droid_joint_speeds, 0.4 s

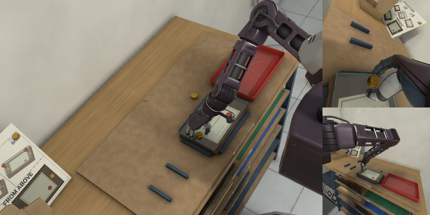R joints 96 33 -136 115 -155 26 -107, 434 -43 71, 1 -1 -100, 61 79 0, 34, tips 12 16 105, 20 63 105, 5 63 105, -8 34 55, -18 33 50. Torso joints 766. Base. Camera 17 500 1089, 47 -43 -77, -79 -59 -15

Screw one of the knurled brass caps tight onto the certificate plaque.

[0.00, 0.02, 0.01, -0.01, 0.06, -0.05, -0.08, 0.57, 0.000, 0.000, 0.000, 0.000, 0.000, 0.000, 0.000, 0.000, 0.000, 0.000, 0.000, 0.000, 0.000, 0.000, 0.000, 0.000, 0.000, 0.000, 0.000]
